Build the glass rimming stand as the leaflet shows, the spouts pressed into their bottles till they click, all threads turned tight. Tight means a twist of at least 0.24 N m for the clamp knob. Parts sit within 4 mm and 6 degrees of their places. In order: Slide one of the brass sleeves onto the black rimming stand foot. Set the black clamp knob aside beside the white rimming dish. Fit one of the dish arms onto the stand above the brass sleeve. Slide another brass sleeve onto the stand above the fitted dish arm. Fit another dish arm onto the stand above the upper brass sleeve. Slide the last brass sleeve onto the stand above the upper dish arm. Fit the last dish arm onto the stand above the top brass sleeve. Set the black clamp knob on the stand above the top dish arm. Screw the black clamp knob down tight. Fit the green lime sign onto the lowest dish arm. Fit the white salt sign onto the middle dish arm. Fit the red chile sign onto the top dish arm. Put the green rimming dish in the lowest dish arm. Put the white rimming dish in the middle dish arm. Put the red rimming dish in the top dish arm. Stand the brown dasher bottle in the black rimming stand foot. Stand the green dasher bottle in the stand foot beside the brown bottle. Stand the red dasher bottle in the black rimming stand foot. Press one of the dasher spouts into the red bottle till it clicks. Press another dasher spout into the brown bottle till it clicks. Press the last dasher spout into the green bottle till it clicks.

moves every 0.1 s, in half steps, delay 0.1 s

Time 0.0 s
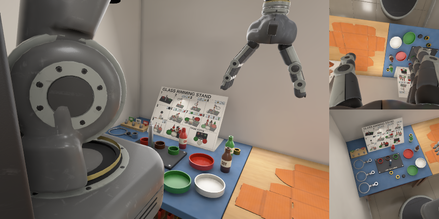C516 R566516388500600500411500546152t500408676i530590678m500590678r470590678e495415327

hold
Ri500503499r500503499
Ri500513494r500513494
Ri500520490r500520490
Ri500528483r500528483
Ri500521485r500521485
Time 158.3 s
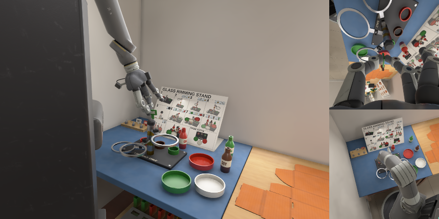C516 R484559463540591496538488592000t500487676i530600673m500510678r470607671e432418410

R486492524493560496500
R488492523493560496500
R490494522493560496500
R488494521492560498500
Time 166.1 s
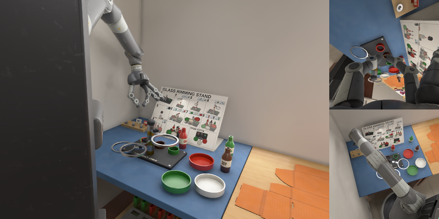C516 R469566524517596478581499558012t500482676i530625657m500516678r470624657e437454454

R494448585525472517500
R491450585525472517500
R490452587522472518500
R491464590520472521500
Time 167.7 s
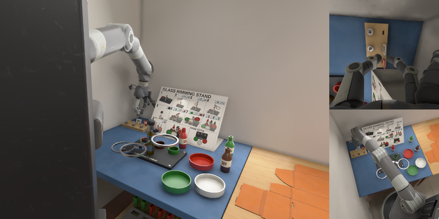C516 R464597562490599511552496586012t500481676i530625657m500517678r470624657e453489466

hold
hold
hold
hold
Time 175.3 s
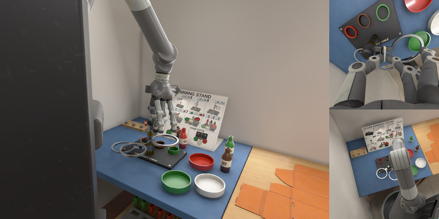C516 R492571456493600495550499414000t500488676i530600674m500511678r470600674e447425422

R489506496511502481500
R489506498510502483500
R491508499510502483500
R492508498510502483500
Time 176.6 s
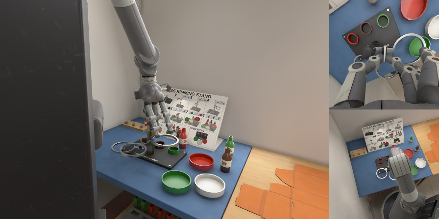C516 R490573456511599506549500413000t500488676i530600674m500511678r470600674e440422417

Rt500498500m500501500
Rt500497500m500503500
Rt500497500m500504500
hold
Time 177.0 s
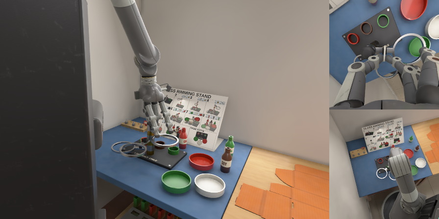C516 R490573456511599506549500413004t500485677i530600674m500513678r470600674e440422417

Rt500498500i500510494m500501500r500510494
Ri500516490r500516490
R503500502495500504500t500499499i500516489r500516489
R511498504490498517500i500513491r500513490
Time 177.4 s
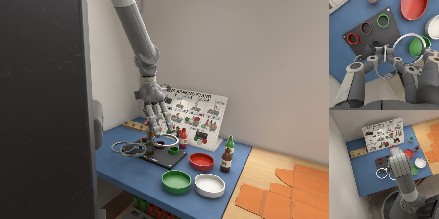C516 R490573456511599505549499413008t500483677i530612667m500515678r470612667e440422418

R517498507486498527500i500508494
R520500509485498529500r500505496
R517500510484498528500
R515500509484498528500t500498501
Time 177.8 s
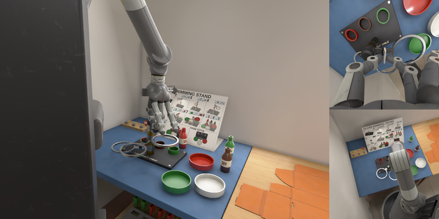C516 R493573457492600495550499414007t500484675i530620661m500515678r470622659e449428425

R515502509483498529500
R518502508483498529500
R518502508484498528500t500497501
R517502507485496529500t500498501
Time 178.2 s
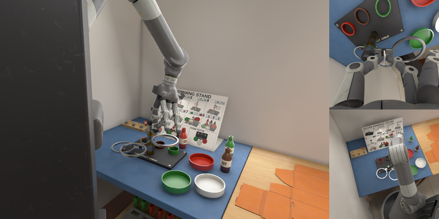C516 R496573459472594481552498415008t500483676i530619662m500515678r470622659e459438435

R511502504488498523500t500505500i500506494m500495500r500502498
R505504503494500510500
Rt500506500i500506495m500495500r500502498
Rt500506500m500495500
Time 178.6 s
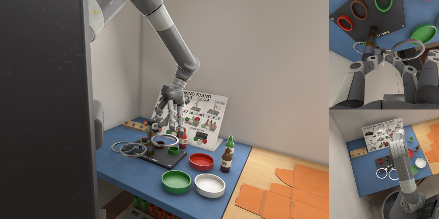C516 R498573460461588474553499415002t500486676i530619662m500511678r470624657e465444438

Rt500502499i500504496m500495498r500500501
Rt500504497i500498501m500491495r500495504
Ri500494505m500491495r500493506
Rt500507497i500494505m500490496r500492506
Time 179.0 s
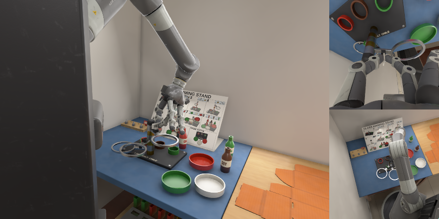C516 R498573460461588474553499415000t500487676i530618663m500510678r470622659e465444438

Ri500496503m500491497r500492506
R501498498t500506498r500492506
R501492498i500498501r500492505
R501484498i500497502r500492505
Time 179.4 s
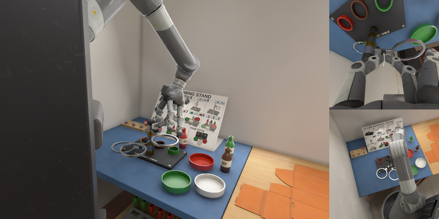C516 R498573459461588474553499415000t500488676i530612667m500510678r470612666e465443438

R501478498i500496503r500492505
R503474502499496502500i500495503r500494504
R509470508499490502500i500498501r500494504
R522476518497478501500
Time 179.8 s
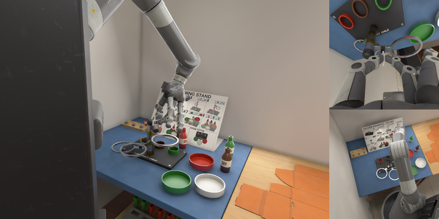C516 R499568460461588473555499417000t500488676i530607671m500510678r470603672e464441436

R534486529495460501500i500498501
R522486529492448502500
R487476518489442503500
R454464503490440501500i500497501
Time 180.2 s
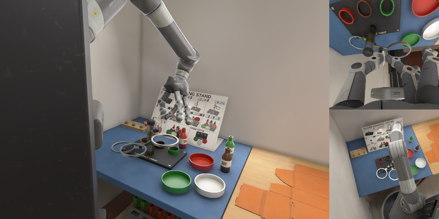C516 R503563465471586458579497438000t500488676i530606671m500510678r470600674e462445441

R436456495491440499500e437460484
R429454491491440499500i500497501
R429454491491440499500i500497502
R431462492490440497500
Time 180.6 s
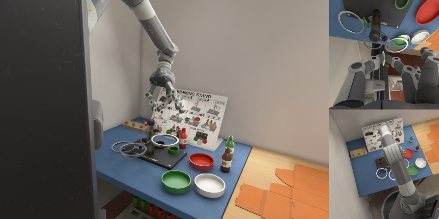C516 R490554463494583445598494481000t500488676i530602672m500510678r470600674e447435435

R437474493491440495500
R449496493491440495500
R462520494491440495500
R474544496491440495500
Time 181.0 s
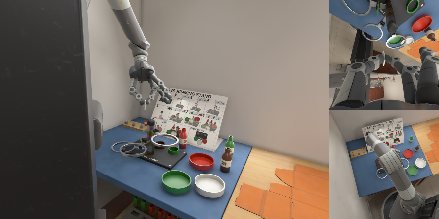C516 R478550461524580445596490527000t500488676i530600674m500510678r470600674e435429430

R486562496494440494500
R491576495495440492500
R493580496498440492500
R495578497500444493500e465522524
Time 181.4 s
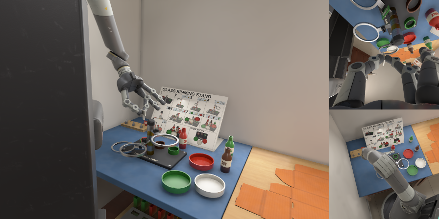C516 R476565461551575458572488568000t500488676i530600674m500510678r470600674e426433434

R496572495500450493500e466526526
R498560496500464496500
R498544499501482498500
R498528499502494501500
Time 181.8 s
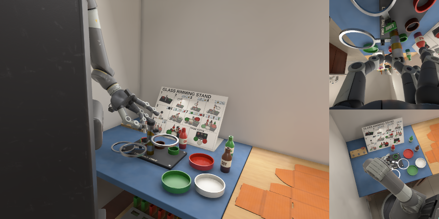C516 R475579461565572476546487588000t500488676i530600674m500510678r470600674e420439440

R501512498
hold
hold
hold
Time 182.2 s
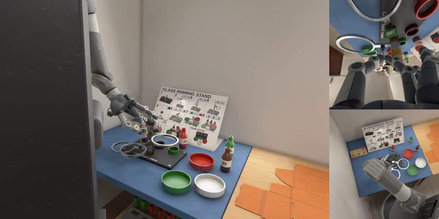C516 R475582461565573478545486588000t500488676i530600674m500510678r470600674e420440441

hold
hold
hold
R501502498501498494500
R500504496504496489500
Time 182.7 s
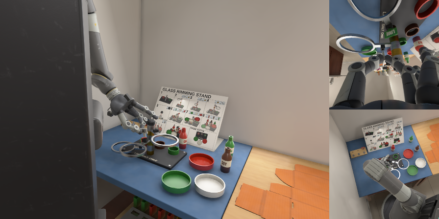C516 R476582460566572479545485588000t500488676i530600674m500510678r470600674e419440441

R499508497503496490500
R499512497503498495500
R500512500
R500510500
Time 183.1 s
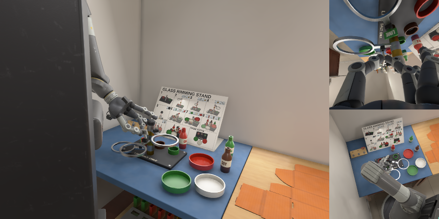C516 R476584460570569481542481589000t500488676i530600674m500510678r470600674e415443443

R496506502
R495502504
R496502502
hold
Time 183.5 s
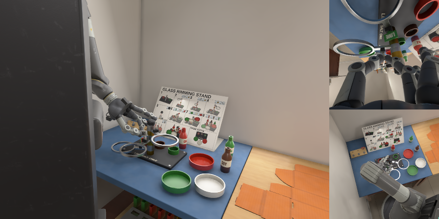C516 R475585460570569481542481589000t500488676i530600674m500510678r470600674e414444443

R501504498
R505506496502500504500
R508502495507498511500
R509498496509498517500
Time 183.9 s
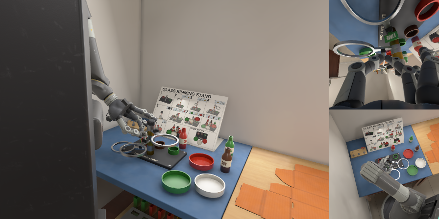C516 R476586460567572484542480588000t500488676i530600674m500510678r470600674e416442442

R509498496509498517500
R507500500506498510500
R505502499499500497500t500505499m500490496
R502504501492502486500
